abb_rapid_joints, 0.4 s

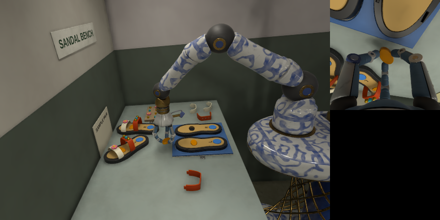R joints 1 51 -18 89 21 43 -106, 573 -118 55, 2 0 -100, 21 98 0, 29, tips 0 -22 146, 21 12 146, -19 11 146. Torso joints 571. Base. Camera 488 747 638, 8 -89 -44, -100 -4 -9
MoveAbsJ [1.1,50.7,-17.6,88.9,20.6,42.6,-105.8], vmax, fine, tool0;
g_MoveTo 29.4;
Set_thumb [0.0,-22.0,146.0];
Set_index [21.2,12.1,146.2];
Set_middle [-18.9,10.7,145.7];
Set_torso [571.3];
Set_base [0.0,0.0,0.0];

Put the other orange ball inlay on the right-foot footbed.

MoveAbsJ [10.0,45.6,-14.3,97.1,16.5,39.3,-128.1], vmax, fine, tool0;
g_MoveTo 14.4;
Set_thumb [0.0,-12.8,142.5];
Set_index [7.5,3.8,139.6];
Set_middle [-6.9,5.7,140.7];
